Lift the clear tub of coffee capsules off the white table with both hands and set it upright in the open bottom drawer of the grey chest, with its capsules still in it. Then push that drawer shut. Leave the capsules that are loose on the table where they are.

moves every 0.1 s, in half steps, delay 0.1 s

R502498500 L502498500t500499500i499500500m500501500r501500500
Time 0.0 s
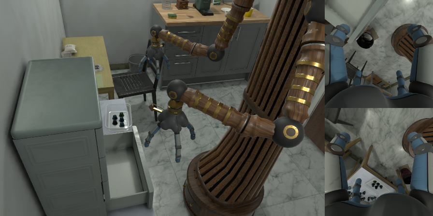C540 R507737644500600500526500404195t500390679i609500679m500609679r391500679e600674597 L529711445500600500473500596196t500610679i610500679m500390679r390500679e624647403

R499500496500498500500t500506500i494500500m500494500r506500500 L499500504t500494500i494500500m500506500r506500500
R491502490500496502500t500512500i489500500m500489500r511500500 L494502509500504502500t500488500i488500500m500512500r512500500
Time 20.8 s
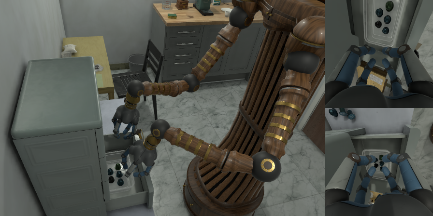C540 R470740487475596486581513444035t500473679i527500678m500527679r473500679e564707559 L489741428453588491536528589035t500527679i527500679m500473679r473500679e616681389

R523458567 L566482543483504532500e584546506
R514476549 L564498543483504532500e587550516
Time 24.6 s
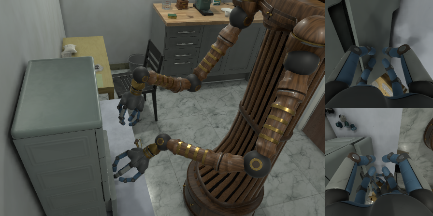C540 R473733498476596487582513444035t500473679i527500678m500527679r473500679e566710564 L467764434426564480525554580034t500527679i526500678m500474678r473500679e611695406

L477494492
L483496495
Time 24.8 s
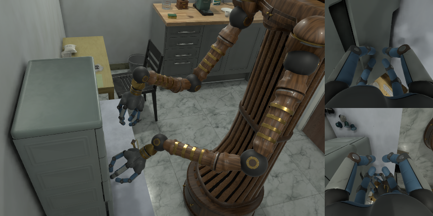C540 R473733498476596487582513444035t500473679i527500678m500527679r473500679e566710564 L464764433426564480525554580034t500527679i527500679m500473679r473500679e609695407

L488496496i507498502
Li507498502
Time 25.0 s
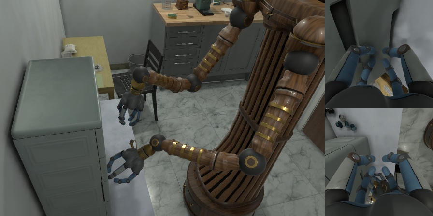C540 R473733498476596487582513444035t500473679i527500678m500527679r473500679e566710564 L463764433426564480525554580034t500527679i526500679m499473679r473500679e608695407

hold
Lm503492503
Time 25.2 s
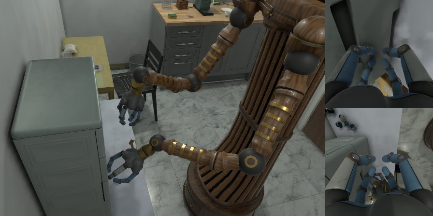C540 R473733498476596487582513444035t500473679i527500678m500527679r473500679e566710564 L463764433426564480525554580034t500527679i526501678m499474678r473500679e608695407

Rt500497500i503500500m500503500r497500500 L496496499t500503500i511497503m503489503r497500500
Rt500491500i508500500m500508500r491500500 L504494501t500508500i518497502m503482502r492500500
Rt500486500i514500500m500514500r486500500 L514488502t500513500i525497502m504474502r486500500
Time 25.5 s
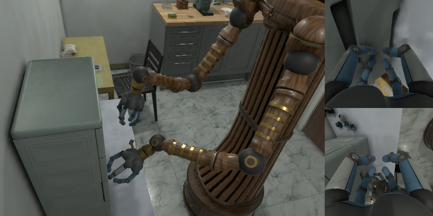C540 R473733498476596487582513444040t500470679i530500678m500530678r470500678e566710564 L463763433426564480525554580041t500530679i530500679m500470679r470500679e609695407

Rt500483500i517500500m500517500r483500500 L529480507t500517500i531497500m503469500r483500500e516498488
Rt500483500i519500501m500519501r482500501 L544474513t500518500i532498498m502467498r481500500e529500484
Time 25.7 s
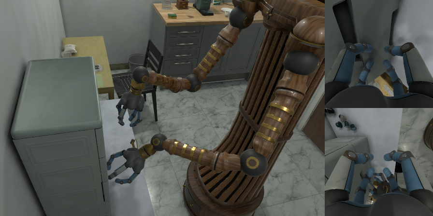C540 R473733498476596487582513444060t500459679i539500678m500539678r461500678e566710564 L466762434426564480525554580068t500540679i548498680m502453680r461500679e611695406

Rt500482500i519500501m500519501r481500501 L562468518t500518500i519501498m499480498r481500500e543506485
Rt500482500i519500500m500519500r481500500 L571464522t500517500i509502500m498491500r481500500e551510484
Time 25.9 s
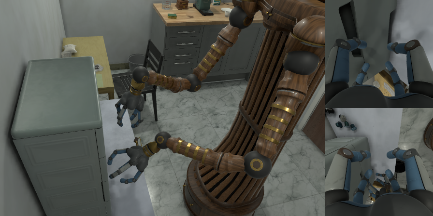C540 R473733498476596487582513444083t500448679i551500679m500551679r450500679e566710564 L472758435426564480525554580097t500552679i564498678m502436678r449500679e617696404

Rt500482500i519500500m500519500r481500500 L575460523t500517500i506502501m498494501r481500500e551508484
Rt500483500i519500500m500519500r481500500 L573462522t500518500i509501501m499491501r481500500e549504484
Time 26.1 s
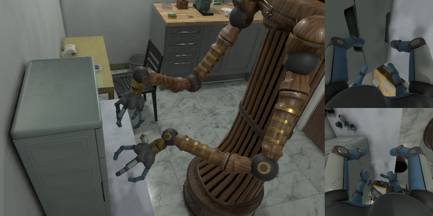C540 R473733498476596487582513444106t500437679i562500679m500562679r438500679e566710564 L481754438426564480525554580110t500563679i567499679m501433679r438500679e624697402

Rt500484500i518500500m500518500r482500500 L564466519t500517500i513501500m499487500r482500500e541502486
Rt500489500 L554472515500498498500e532502491
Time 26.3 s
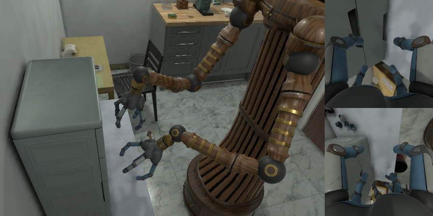C540 R473733498476596487582513444127t500426679i573500679m500573679r427500679e566710564 L488750439426564480525554580129t500574679i574500679m500426679r427500679e629697400

L538480512
L523488508m500498500
